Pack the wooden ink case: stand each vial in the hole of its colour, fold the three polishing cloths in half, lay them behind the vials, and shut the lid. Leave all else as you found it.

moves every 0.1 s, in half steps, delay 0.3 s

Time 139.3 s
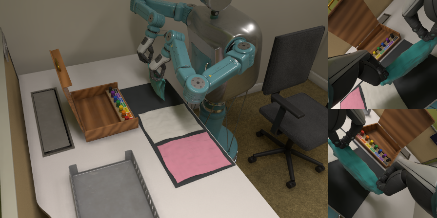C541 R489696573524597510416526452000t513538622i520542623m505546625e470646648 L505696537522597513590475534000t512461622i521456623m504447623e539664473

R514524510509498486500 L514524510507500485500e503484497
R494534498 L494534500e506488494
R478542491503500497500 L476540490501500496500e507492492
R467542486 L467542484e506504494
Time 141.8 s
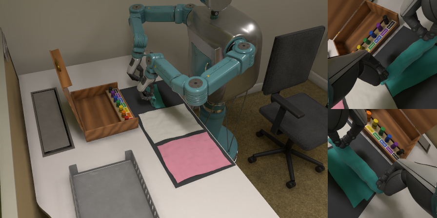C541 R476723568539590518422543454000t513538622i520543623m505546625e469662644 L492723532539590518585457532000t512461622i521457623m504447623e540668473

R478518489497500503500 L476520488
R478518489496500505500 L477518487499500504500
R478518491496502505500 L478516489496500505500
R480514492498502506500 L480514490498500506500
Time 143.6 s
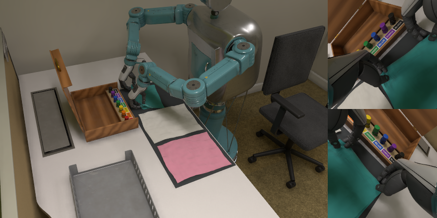C541 R466731563534593515420537453017t515530624i522562626m504562625e469664640 L481732527533593517587463532017t515469624i522440625m504435625e539671475

hold
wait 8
R504486501499500502500 L504486501499498502500
R510472503496500505500 L511472504498498506500
R523470507495500511500 L524470505496500511500
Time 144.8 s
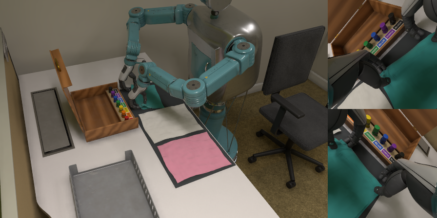C541 R466731563534593515420537453026t515526624i521567625m504567625e469664640 L481732527533593517587463532026t515474624i521433625m504433626e539671475

R536478513494500513500 L536478507493500515500
R543486516491502514500 L543486509493498515500e517494480
R543492517491502516500 L543490511493498515500e514494483
R541494515491500514500 L539494510493500515500e512498487
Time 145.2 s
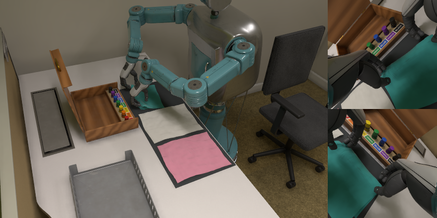C541 R468727564530595513418532453026t515526624i521567625m504567625e469662642 L484727528529595515589468533026t515474624i521433625m504433626e540670473

R536494513495500511500 L534496506494500513500
R528496511495500509500 L527496506497500510500
R520498508496500507500 L520498504498500508500
L510498501
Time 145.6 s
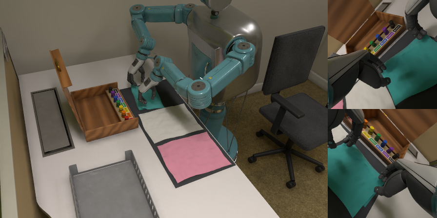C541 R476725567519598506415520452026t515526624i521567625m504567625e470663647 L492725530517598511591480535026t515474624i521433625m504433626e544669470

L504500501
R500500500
hold
R502500501
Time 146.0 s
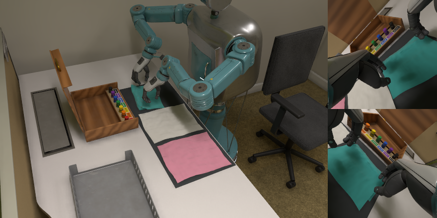C541 R481724569514599503414514451026t515526624i521567625m504567625e471663648 L496724530511599509592486536026t515474624i521433625m504433626e545670469

R510504503500506500500
R519506506501510503500
R527506506501512503500
R529506507501514503500
R531508509501514503500
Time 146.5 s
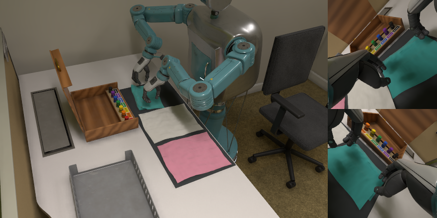C541 R482724569514599503413514452026t515526624i521567625m504567625e471664648 L496724531512599509592486536026t515474624i521433625m504433626e545670469

R531506509501514503500
R531506508501514503500
R531508508501514503500
R531510508501514503500
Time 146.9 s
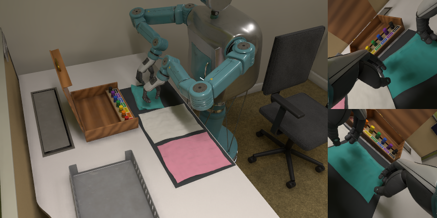C541 R487726571513599503409513461026t515526624i521567625m504567625e470667644 L496724531512599509592486536026t515474624i521433625m504433626e545670469

R531510509501514503500e499508464
R527516508501512503500e497496463
R523524507501508503500e498494466
R517524505501504503500e499496475
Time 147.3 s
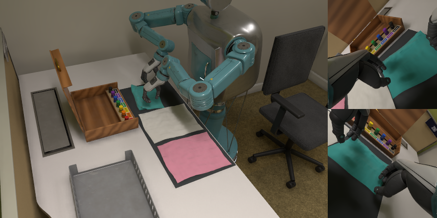C541 R494727572511599502405511471026t515526624i521567625m504567625e471671638 L496724531512599509592486536026t515474624i521433625m504433626e545670469

R509520505499500502500e501496484
R503512503
R502504501
hold
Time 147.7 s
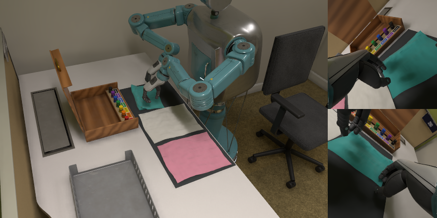C541 R499732574509600502403509477026t515526624i521567625m504567625e470670631 L496724531512599509592486536026t515474624i521433625m504433626e545670469

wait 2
R500502500
hold
R500504500
R500504500
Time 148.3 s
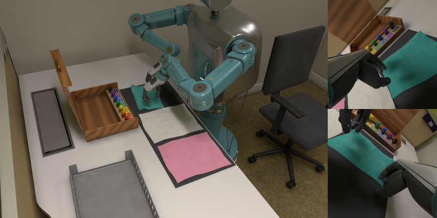C541 R499733574509600502403509477026t515526624i521567625m504567625e470670631 L496724531512599509592486536026t515474624i521433625m504433626e545670469

R500504500
R500504500
R502504501
R502504501
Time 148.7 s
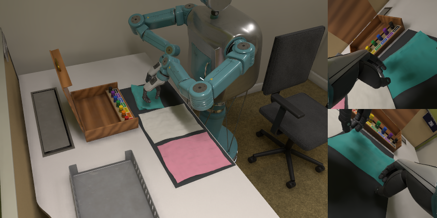C541 R499734574509600502403509477026t515526624i521567625m504567625e470670631 L496724531512599509592486536026t515474624i521433625m504433626e545670469

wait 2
Rt500505500i500495500m500495500
hold
Rt500505500i500495500m500495500
R502504501t500504500i500499500m500495500
Rt500504500m500495500
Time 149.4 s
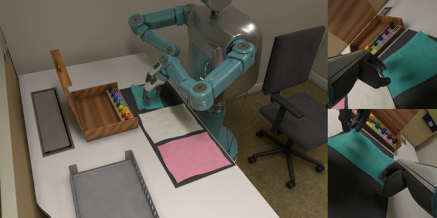C541 R499734574508600501403508477025t515527624i521567625m504566625e470671631 L496724531512599509592486536026t515474624i521433625m504433626e545670469

Rt500504500m500495500
R502502501t500504500m500495500
Rt500504500m500495500
Rt500504500m500495500
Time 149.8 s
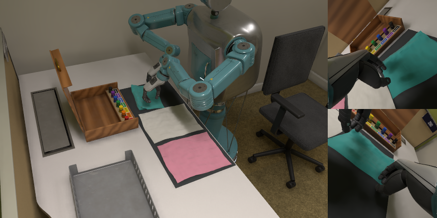C541 R499734574508600501403508477015t515533624i521566626m504559625e470670631 L496724531512599509592486536026t515474624i521433625m504433626e545670469

Rt500504500m500495500
Rt500504500m500495500
Rt499504500m500495500
R502504501t499505500
